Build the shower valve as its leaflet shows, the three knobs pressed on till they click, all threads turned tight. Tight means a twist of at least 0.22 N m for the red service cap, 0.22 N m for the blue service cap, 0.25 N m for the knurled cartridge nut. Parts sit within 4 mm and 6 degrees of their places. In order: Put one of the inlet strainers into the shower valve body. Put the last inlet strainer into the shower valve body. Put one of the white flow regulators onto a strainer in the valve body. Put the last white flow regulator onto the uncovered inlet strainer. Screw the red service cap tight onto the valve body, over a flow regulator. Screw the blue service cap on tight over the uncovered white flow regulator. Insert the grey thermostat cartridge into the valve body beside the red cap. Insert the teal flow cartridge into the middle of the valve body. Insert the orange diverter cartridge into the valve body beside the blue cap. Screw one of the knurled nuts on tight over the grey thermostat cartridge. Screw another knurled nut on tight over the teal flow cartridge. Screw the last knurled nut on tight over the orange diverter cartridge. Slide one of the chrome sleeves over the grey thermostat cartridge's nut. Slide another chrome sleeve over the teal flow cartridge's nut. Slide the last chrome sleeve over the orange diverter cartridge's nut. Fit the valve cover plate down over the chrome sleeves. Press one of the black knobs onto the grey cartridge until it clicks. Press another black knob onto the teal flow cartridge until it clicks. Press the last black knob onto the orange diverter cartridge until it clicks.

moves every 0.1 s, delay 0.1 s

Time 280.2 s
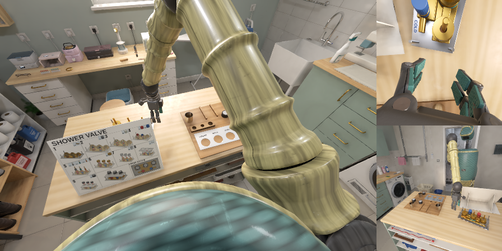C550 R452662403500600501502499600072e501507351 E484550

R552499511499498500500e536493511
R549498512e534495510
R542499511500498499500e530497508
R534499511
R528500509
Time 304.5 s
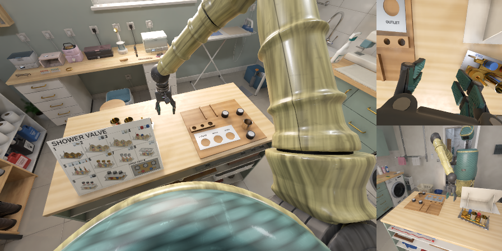C550 R470645399499600500400499491072e546501360 E484550

R569500501e551492492
R570501501e551494490
R569500501500501499500e551495488
R569500500e552497486
R569499500500501499500e552499484
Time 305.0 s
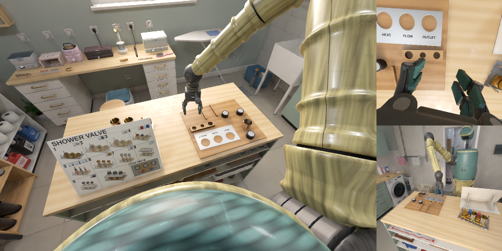C550 R507645401499600500400499493072e575497355 E484550

R569500500e552501482
R569500501500501499500e551503480
R569500501e550504478
R569500500500501499500e550506476
R569500501e549507475
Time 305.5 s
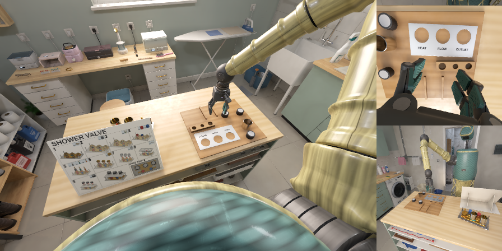C550 R544645402499600500400499494072e604498345 E484550

R569501501500501499500e547509474
R568505501500502499500e543512475
R565512501e538516479
R556522501e528519489
R543530501e518521499
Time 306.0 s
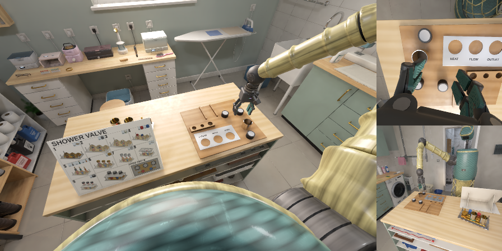C550 R581647403499600500400499496072e630505332 E484550

R527534501e507520508
R514532501e500517513
R505525500e496512513
R501517500e496508510
R500508500
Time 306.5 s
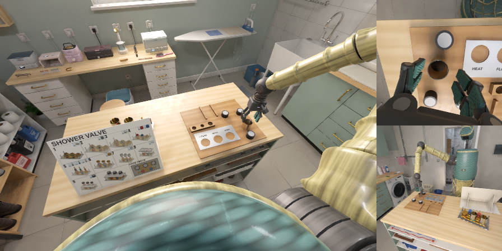C550 R594664403499600500400499496072e635515335 E484550

hold
hold
hold
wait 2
R498499500
hold
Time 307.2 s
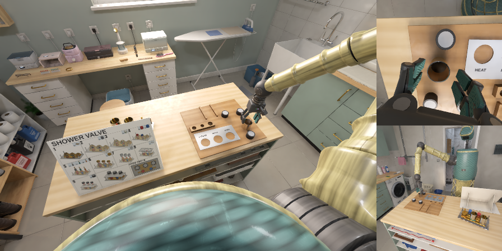C550 R594666404500600500400500496072e634516336 E484550

hold
hold
R500509499
R501518500
R501520501
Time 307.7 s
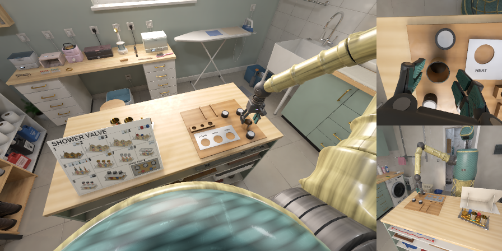C550 R594668404500600500400500496072e634516338 E484550

R500515501e498509508
R499507500e500506504
Re500502501
R499499499
R500500499500500500477
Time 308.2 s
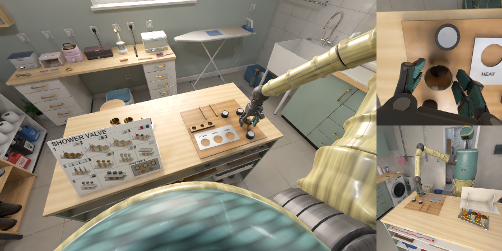C550 R594674404500600500400500496072e632520341 E484550

R500500500
hold
hold
hold
hold
R499490499500500500494
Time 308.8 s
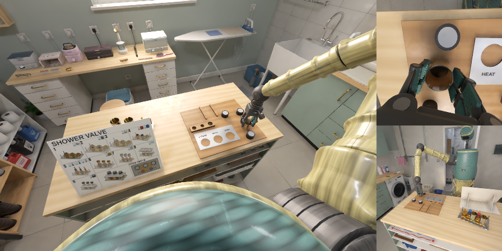C550 R594674404500600500400500496053e633520341 E484550

R499480499e503489490
R499467499e506483483
R499457499e508479478
R499451500e508477475
R499451500e506478475
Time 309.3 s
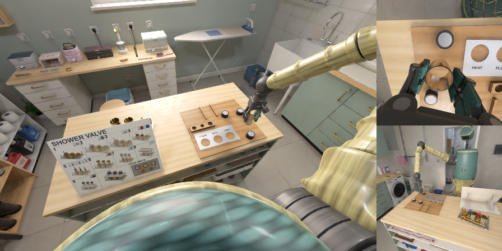C550 R594659404499600501400500496053e635514334 E484550

R497456500e504481478
R494464499e501484485
R484477499e493487497
R471488500e484489507
R456496500e474489517
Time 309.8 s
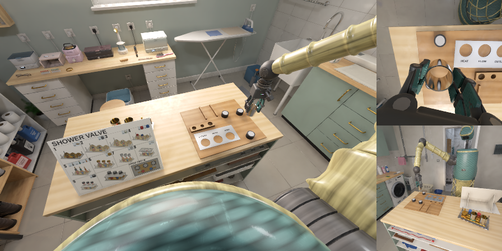C550 R590640404500600500400500496053e636504325 E484550

R444498500e467488523
R437498499e460488527
R434498499501501500500e457489527
R433499499e455491526
R433500499e453493524
